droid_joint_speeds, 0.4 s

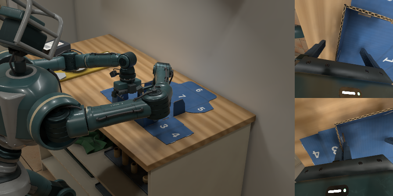R joints 96 25 -99 78 104 -90 54, 504 -116 30, -15 0 -99, 2 100 0, 2. L joints 76 18 -71 87 84 -99 -23, 459 18 30, -10 -13 -99, 99 -2 -10, 110. Torso joints 258. Base. Camera -378 -1295 964, 51 71 -50, 81 -58 0

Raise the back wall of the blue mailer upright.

[0.00, 0.00, 0.00, 0.00, 0.00, 0.00, 0.00, 1.00, 0.07, -0.23, -0.01, -0.59, -0.06, 0.04, -0.32, 0.00, 0.000, 0.000, 0.000, 0.000]
